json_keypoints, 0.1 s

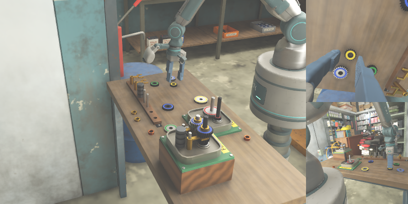R 571 -129 839, 10 3 -99, 97 23 11, 45. Base. Camera 846 1301 1567, -11 -85 -51, -99 13 0
{"arm": {"points": [558.6, -132.1, 958.6, 539.4, -136.4, 835.8, 602.6, -121.6, 842.8]}, "base": [0.0, 0.0, 0.000]}

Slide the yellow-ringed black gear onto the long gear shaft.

{"arm": {"points": [558.8, -131.5, 958.5, 539.7, -135.9, 835.8, 602.8, -121.1, 842.7]}, "base": [0.2, 0.1, 0.000]}
